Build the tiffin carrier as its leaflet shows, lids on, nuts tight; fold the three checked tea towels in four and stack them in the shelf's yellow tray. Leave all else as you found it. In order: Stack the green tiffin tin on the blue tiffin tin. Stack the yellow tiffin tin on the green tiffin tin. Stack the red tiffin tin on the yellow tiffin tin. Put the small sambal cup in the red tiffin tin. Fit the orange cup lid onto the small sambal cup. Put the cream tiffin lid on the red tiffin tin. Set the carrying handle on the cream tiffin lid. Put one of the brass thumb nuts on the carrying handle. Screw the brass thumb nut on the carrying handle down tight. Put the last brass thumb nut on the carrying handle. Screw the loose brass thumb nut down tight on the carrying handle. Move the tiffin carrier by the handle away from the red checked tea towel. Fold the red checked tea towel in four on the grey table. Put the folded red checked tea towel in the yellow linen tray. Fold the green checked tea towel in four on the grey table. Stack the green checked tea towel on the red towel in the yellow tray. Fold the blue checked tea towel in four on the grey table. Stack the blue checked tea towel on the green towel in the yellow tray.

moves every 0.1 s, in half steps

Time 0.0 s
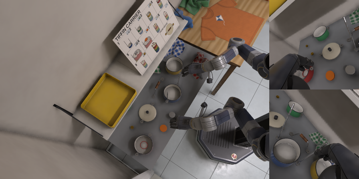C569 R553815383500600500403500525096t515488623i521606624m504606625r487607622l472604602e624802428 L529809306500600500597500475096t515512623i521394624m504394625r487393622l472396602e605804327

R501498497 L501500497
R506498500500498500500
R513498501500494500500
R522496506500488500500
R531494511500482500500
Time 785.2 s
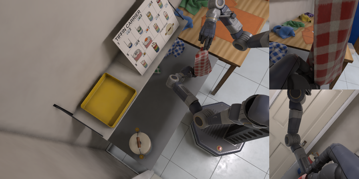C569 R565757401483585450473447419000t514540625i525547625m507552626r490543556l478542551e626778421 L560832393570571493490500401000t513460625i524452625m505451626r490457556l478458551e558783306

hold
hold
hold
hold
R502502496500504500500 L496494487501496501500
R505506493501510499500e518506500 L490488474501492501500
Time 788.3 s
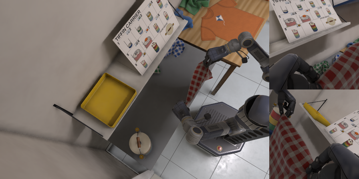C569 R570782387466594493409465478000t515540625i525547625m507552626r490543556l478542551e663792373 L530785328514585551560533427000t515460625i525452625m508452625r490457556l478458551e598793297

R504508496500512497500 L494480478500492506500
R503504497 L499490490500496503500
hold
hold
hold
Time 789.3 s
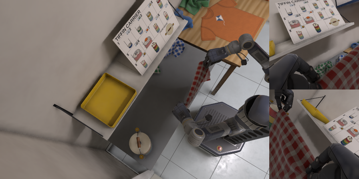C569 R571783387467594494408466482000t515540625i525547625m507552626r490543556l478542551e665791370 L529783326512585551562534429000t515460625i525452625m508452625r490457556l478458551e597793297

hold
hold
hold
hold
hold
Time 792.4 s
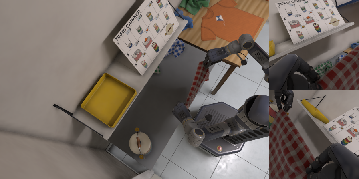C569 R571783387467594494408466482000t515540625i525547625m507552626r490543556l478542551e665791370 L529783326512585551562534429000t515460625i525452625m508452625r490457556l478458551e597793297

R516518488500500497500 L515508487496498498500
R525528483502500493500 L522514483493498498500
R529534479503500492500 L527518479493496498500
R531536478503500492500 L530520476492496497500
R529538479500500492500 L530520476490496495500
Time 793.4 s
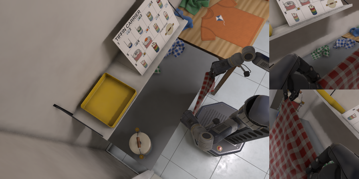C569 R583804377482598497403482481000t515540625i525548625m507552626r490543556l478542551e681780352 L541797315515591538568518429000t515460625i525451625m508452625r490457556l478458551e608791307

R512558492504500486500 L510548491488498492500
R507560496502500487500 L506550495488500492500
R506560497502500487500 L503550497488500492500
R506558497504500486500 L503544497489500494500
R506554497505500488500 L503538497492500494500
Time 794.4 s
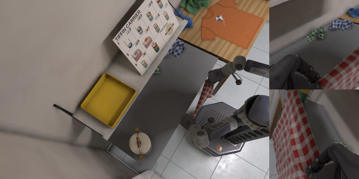C569 R586828375500600500402500480000t515540625i525548625m507553627r490543556l478542551e681780353 L543816313524594524569500428000t515460625i525451625m508452626r490457556l478458551e613789310

hold
hold
R503502500 L501500499
R503514500e498514491 L501512499e496516501
R501530501e496532493 L499528499e496536501
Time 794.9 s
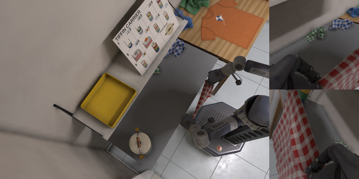C569 R586829375500600500402500480000t515540625i525548625m507553627r490543556l478542551e681781352 L543817313524594524569500428000t515460625i525451625m508452626r490457556l478458551e613791311

R501542501e499542499 L499542499e497544500
R501550501e500542500 L501550499e501540501
R501548501e501540499 L501548499e501540501
R501538501e500540500 L501538499e499540499
R501534501e500540500 L500532500e497540497
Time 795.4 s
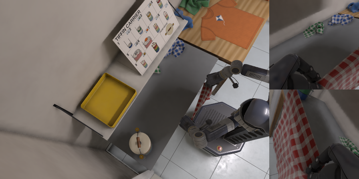C569 R586842375500600500402500480000t515540625i525548625m507553627r490543556l478542551e681793352 L543830313525594524569500428000t515460625i525451625m508452626r490457556l478458551e613802311

R501538501e501540499 L500534500e499540499
R503536500e501540499 L500536497e499542499
R503526500e500540497 L500526497e494544497
R501510501e499526499 L499510499e494528497
hold
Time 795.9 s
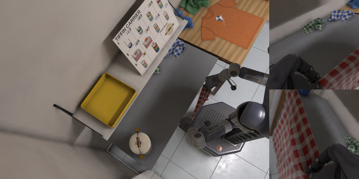C569 R586850375500600500402500480000t515540625i525548625m507553627r490543556l478542551e681803352 L543838313524594524569500428000t515460625i525451625m508452626r490457556l478458551e612812311

L501496499
hold
hold
hold
hold
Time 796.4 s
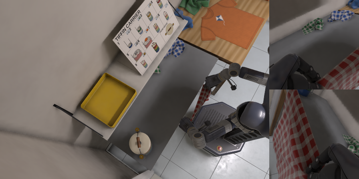C569 R586850375500600500402500480000t515540625i525548625m507553627r490543556l478542551e681803352 L543838313524594524569500428000t515460625i525451625m508452626r490457556l478458551e612812311

hold
hold
hold
hold
hold
hold
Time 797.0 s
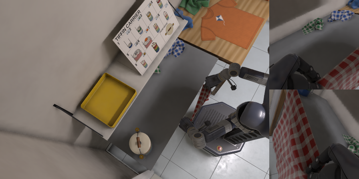C569 R586850375500600500402500480000t515540625i525548625m507553627r490543556l478542551e681803352 L543838313524594524569500428000t515460625i525451625m508452626r490457556l478458551e612812311

hold
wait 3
R495500507 L490500507
R487502512501502499500 L479506513
R478502517 L472510517
R473500521 L468510521500498500500
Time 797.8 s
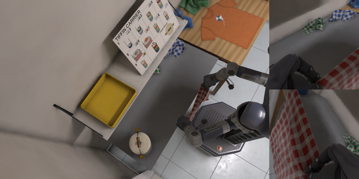C569 R582851377501600501402501481000t515540625i525548625m507553627r490543556l478542551e678805355 L539840316525594524569500428000t515460625i525451625m508452626r490457556l478458551e611813309

R471500521 L465510524
R472502523 L465510524
R472502523 L466510522
R469500522 L466510522
R469500522 L466510522
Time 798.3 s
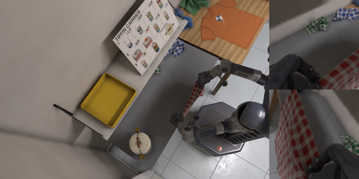C569 R574851383501600501402501481000t515540625i525548625m507552627r490543556l478542551e671811363 L529844323525594524570500428000t515460625i525451625m508452626r490457556l478458551e606814303

R469500522 L466510522
R469500522 L463510522500498500500
R469502522 L463510522
R468500524501498501500 L465510524
R468500524 L463508525
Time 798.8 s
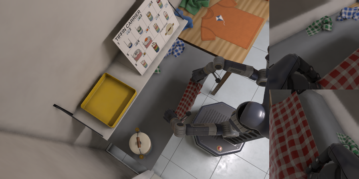C569 R565852390501600501402501480000t515540625i525548625m507552627r490543556l478542551e663814375 L519847330525594524570499429000t515460625i525451625m508452626r490457556l478458551e598815296

R466500522499498501500 L460508525
R465500524499498501500 L459506526
R466500525500498500500 L460506528500498500500
R466500525500498500500 L460506528
R468500524 L459504526
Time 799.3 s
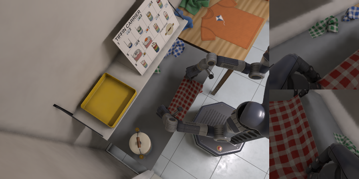C569 R555853396501600500402501478000t515540625i525548625m507552627r490543556l478542551e654815387 L507849338525594524570499429000t515460625i525451625m508452626r490457556l478458551e586815290

R466500522501498501500 L459504526501498501500
R466500522501498501500 L459506526e451490482
R468500524500498500500 L457506528
R468502524500498500500 L459504526
R466502525500498500500 L460504528500498500500
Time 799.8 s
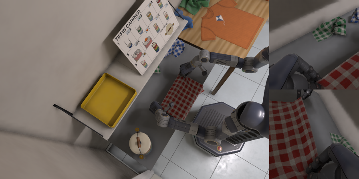C569 R545853403501600501403501476000t515540625i525548625m507552627r490543556l478542551e645814398 L495851345525594524571499429000t515460625i525451625m508452626r490457556l478458551e573812286

R466500525499498501500 L459506526
R468500524500498503500 L459506526501498501500
R468500524501498501500 L459504526
R468500524500498500500e466482536 L459504526
R469500522500498500500 L459504526
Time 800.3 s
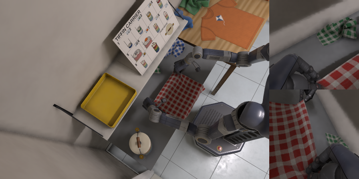C569 R535854410501600500403501474000t515540625i525548625m507553627r490543556l478542551e636810407 L483853353525594525572500430000t515460625i525451625m508452625r490457556l478458551e560807288

R470502524 L462504526500498500500
R475500517500498500500 L469504522
R484498512 L477502516
R494498505 L490500507
hold
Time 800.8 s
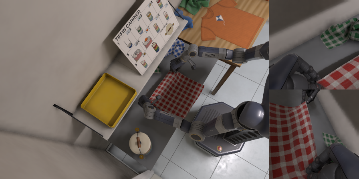C569 R530854413501600500404501473000t515540625i525548625m507553627r490543556l478542551e630807411 L477855358525594525572499431000t516460625i525451625m508452625r490457556l478458551e551802292

L504498499
hold
hold
hold
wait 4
R503506503501496501500 L499504501
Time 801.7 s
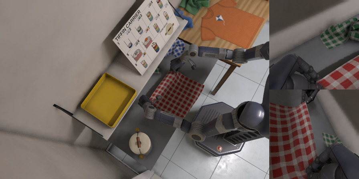C569 R530854413501600500404501473000t515540625i525548625m507553627r490543556l478542551e630807411 L477854358524594525572500431000t516460625i525451625m508452625r490457556l478458551e551802292

R501514504501492501500 L497510503
R500516506500492500500 L496512504
R500516503500492500500 L494512503
R500516503500490500500 L494512503
R501516504500490500500 L494512503
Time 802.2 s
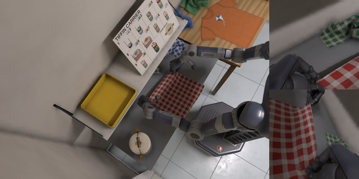C569 R529858414500600501406500466000t515541625i525548625m507553627r490543556l478542551e629806412 L475858359525594525572499431000t516460625i525451625m508452625r490457556l478458551e549801294

R501516504500490500500 L496512504
R500516503500490500500 L496512504
R500516503500490500500 L494512503
R501518504500492500500 L494512503
R501516504500492500500 L497512503
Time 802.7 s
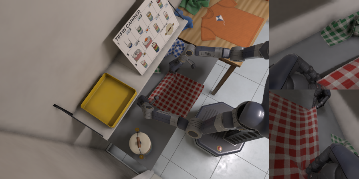C569 R529863415500600501410500457000t515541625i525548625m507553627r490543556l478542551e626804413 L473863360525594525572499431000t516460625i525451625m508452625r490457556l478458551e547799296

R501512504500492500500 L497510503
R501508501
hold
hold
hold
Rt503523490
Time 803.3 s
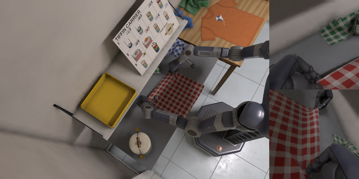C569 R528865416500600500411500454000t514541625i525548625m507553627r490543556l478542551e625803414 L473864361524594525572500431000t516460625i525451625m508452625r490457556l478458551e546798297

Rt502513494i498498498m499495495r500499502l500499501 L501498499
Rt501496498i500510501m500508498r500498506l501498505
Rt501484500i500518501m500516499r500497507l500499505
Rt501482500i499519500m500516500r500499508l500499504
R504498499i499514499m500511500
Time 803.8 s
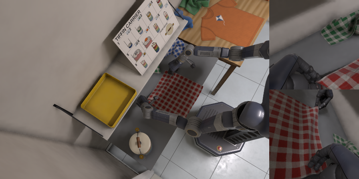C569 R528866416500600501411500454026t515527624i525566626m507569625r490540564l478540556e625803414 L472864360524594525572500431000t515460625i525451625m508452625r490457556l478458551e546798297

Rt500495500i499506499m500503500l500500502
hold
hold
Rl501500501
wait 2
R501488501l500499501
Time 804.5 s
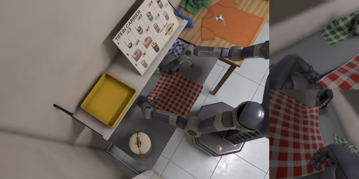C569 R529865416500600500411500454031t515524624i524570625m507570625r490540566l479540558e625803414 L472864360524594525572500431000t515460625i525451625m508452625r490457556l478458551e546798297

R501474501t500499500m500501500
R500466503
R500466506500504500500
R495474507500512500500
R495484507500516500500
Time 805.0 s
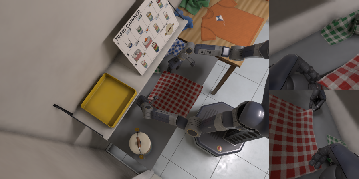C569 R527858417500600501409500459032t515523624i524570625m507571625r490540566l479539559e625803415 L472864360524594525572500431000t515460625i525451625m508452625r490457556l478458551e546798297

R494490505500518500500
R495494507500520500500
R495496507500520500500
R495494507500520500500
R494494505501520501500
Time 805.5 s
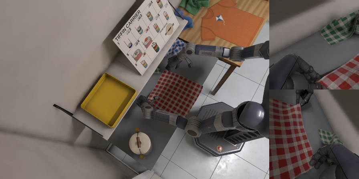C569 R525856419501600500403501477032t515523624i524570625m507571625r490540566l479539559e626804414 L472864360524594525572499431000t515460625i525451625m508452625r490457556l478458551e546798297

R494494505501520501500
R494494505500520500500
R493494507500518500500
R494494508501518501500
R494494508501520501500
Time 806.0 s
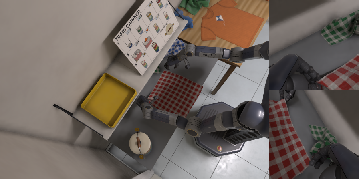C569 R523855421500600501400500495032t515523624i524570625m507571625r490540566l479539559e626805412 L472864360524594525572499431000t515460625i525451625m508452625r490457556l478458551e546798297

R495494507500520500500
R497494506500520500500
R494494505500520500500
R494496505500520500500
R495494507500518500500
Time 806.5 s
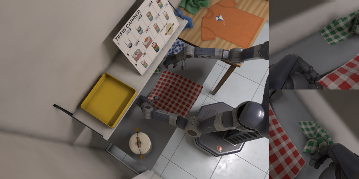C569 R521854423501600501401500513032t515523624i524570625m507571625r490540566l479539559e624805411 L472864360524594525572500431000t515460625i525451625m508452625r490457556l478458551e546798297

R495494507500518500500
R497496506501516501500
R497496503501512501500
hold
R501498501
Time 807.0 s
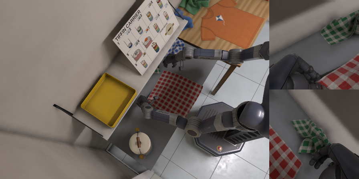C569 R520853424500600501403500525032t515523624i524570625m507571625r490540566l479539559e623804410 L472864360524594525572500431000t515460625i525451625m508452625r490457556l478458551e546798297

hold
hold
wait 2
R497504494500504500500
R491512490500508500500i500501500
R484518488500512500500t500505499i499499500m500498499
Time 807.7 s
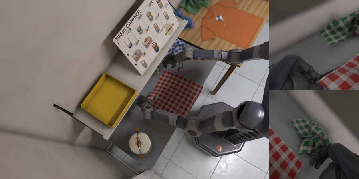C569 R518855423500600501404500528032t515523624i524570625m507571625r490540566l479539559e622804409 L472864360524594525572500431000t515460625i525451625m508452625r490457556l478458551e546798297

R478524485499516501500t500501500i500499500m500498500
R477528483499516501500t500506499i500498500m500497499
R480528483501516501500t501512497i500495499m499494498r500500497l501501498
R488528489501512501500t500499500i500501500m500501500r500500501l501500500
R495528494i500501500m500502501r500500501l500500501
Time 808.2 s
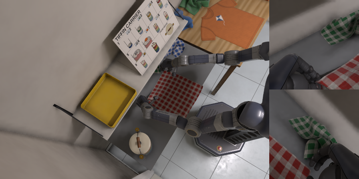C569 R512863419500600501409500541018t516533622i524567624m506566624r490540565l479539558e615802406 L472864360524594525572500431000t515460625i525451625m508452625r490457556l478458551e546798297

R499522499t499492502i500502501
R503516500500500500500
R504512502
R503508500
R503502500
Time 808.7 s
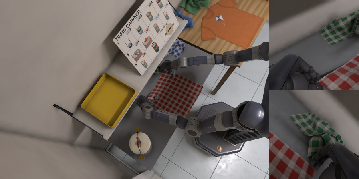C569 R512867419500600501409500541029t515525624i524569625m506569625r490540566l478539560e614801405 L472864360524594525572500431000t515460625i525451625m508452625r490457556l478458551e546798297

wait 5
R504500502
hold
hold
Ri500501500
hold
Rt500505500i500495500m500496500
Ri500495500
R503502500t500505500i500495500m500496500
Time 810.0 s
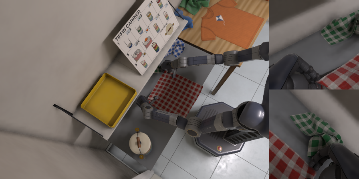C569 R512868419500600501409500541022t515528624i524565625m506565625r490540566l478539560e614801405 L472864360524594525572500431000t515460625i525451625m508452625r490457556l478458551e546798297

Rt500505500i500495500m500496500
Ri500495500m500496500
Rt500504500i500495500m500496500
Rt500505500i500495500m500495500
Rt500505500i500495500
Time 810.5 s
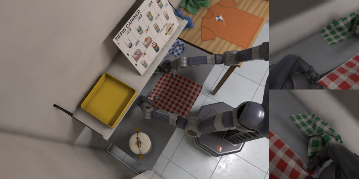C569 R512868419500600501409500541011t515533625i524558626m506559625r490540566l478539560e614801405 L472864360524594525572500431000t515460625i525451625m508452625r490457556l478458551e546798297

Rt500505500i500494500m500495500
Rt500506499i500493499m500495500
Rt501506499i500493499m500495500
Rt501506500i499493499m500495500
Rm500495500
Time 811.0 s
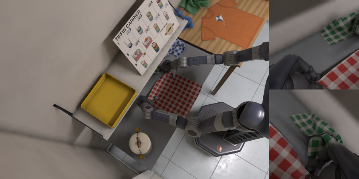C569 R512867419500600501409500541001t514537625i524551626m507554626r490540566l478539560e614801405 L472864360524594525572500431000t515460625i525451625m508452625r490457556l478458551e546798297

Rt501501500i499495499m500494500
Rm500493499
Rt502513496i498494498m499494497r500500499l500500499
Rt502523492i497491496m499492494r500500497l501500497
Rt503529489i496488495m498490493
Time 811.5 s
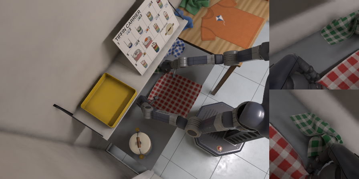C569 R512867419500600501409500541000t514537625i524550626m507552626r490540565l479539558e614801405 L472864360524594525572500431000t515460625i525451625m508452625r490457556l478458551e546798297

Rr500500497l501501497
Rr500500497l501501497
Rr500500497
Rr500500497l500500498
Rr500500497l500500498
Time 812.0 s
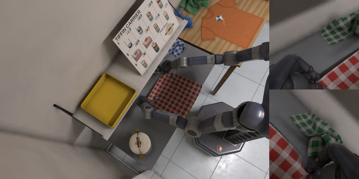C569 R512867419500600501409500541000t513537625i525549625m505552626r490540560l479540554e614801405 L472864360524594525572500431000t515460625i525451625m508452625r490457556l478458551e546798297

Rl500500498
R504504502r500501497l500501498
hold
Rm500488493l500501499
Rr499501499l500501499
hold
Rr499501499
Rr500502499
R506498503 L503492503
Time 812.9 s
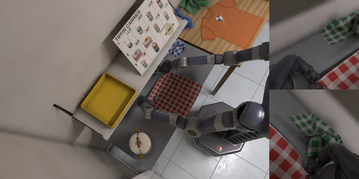C569 R512867419500600501409500541000t513537625i525549625m506552626r490543556l478542551e614801405 L472864360524594525572500431000t515460625i525451625m508452625r490457556l478458551e546798297

R505488506501500501500e507500510 L503484506501498501500
R505478509501500504500e511502512 L504478510503498503500
R507470510501500504500 L502474511504500504500
R508468509501500504500 L502470511503500506500
R505468509503500506500 L504472510504500504500
